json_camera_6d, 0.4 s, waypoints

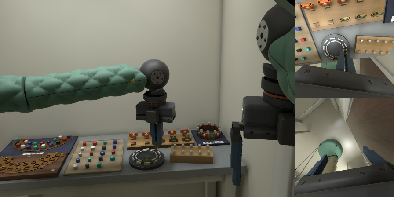R 194 119 384, 5 95 30, 96 3 -26, 110. L 29 131 808, 5 95 30, 94 5 -33, 6. Base. Camera 1256, -6 -95 -30
{"right": {"position": [0.194, 0.119, 0.384], "rotation": [0.257, -0.299, 0.919, 0.965, 0.026, -0.261], "gripper": 0.110}, "left": {"position": [0.029, 0.131, 0.808], "rotation": [0.327, -0.298, 0.897, 0.944, 0.048, -0.328], "gripper": 0.006}, "base": [0.000, 0.000, 0.000]}

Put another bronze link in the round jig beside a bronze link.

{"right": {"position": [0.194, 0.118, 0.385], "rotation": [0.257, -0.300, 0.919, 0.965, 0.025, -0.262], "gripper": 0.110}, "left": {"position": [0.032, 0.137, 0.806], "rotation": [0.272, -0.298, 0.915, 0.961, 0.031, -0.275], "gripper": 0.000}, "base": [0.000, 0.000, 0.000]}
